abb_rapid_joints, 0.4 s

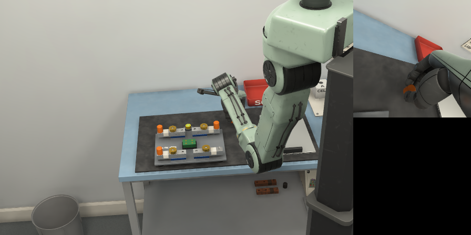R joints 27 14 95 -25 -81 41, 558 -326 58, 1 0 -100, 33 -94 0, 11, tips 20 40 148, 31 69 150, 8 72 150, -13 51 69. Torso joints 683. Base. Camera -502 911 1222, 61 -54 -58, -70 -71 -8
MoveAbsJ [27.3,13.9,95.2,-24.8,-80.9,41.5], vmax, fine, tool0;
g_MoveTo 11.4;
Set_thumb [19.6,40.2,148.0];
Set_index [31.1,69.4,149.8];
Set_middle [7.7,72.1,149.6];
Set_ring [-13.5,50.5,68.6];
Set_torso [682.9];
Set_base [0.0,0.0,0.0];

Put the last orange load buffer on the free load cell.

MoveAbsJ [20.2,7.6,113.4,-27.7,-94.6,41.8], vmax, fine, tool0;
g_MoveTo 0.2;
Set_thumb [21.5,61.1,140.7];
Set_index [29.0,59.0,146.1];
Set_middle [7.1,62.3,144.8];
Set_ring [-13.5,51.4,66.8];
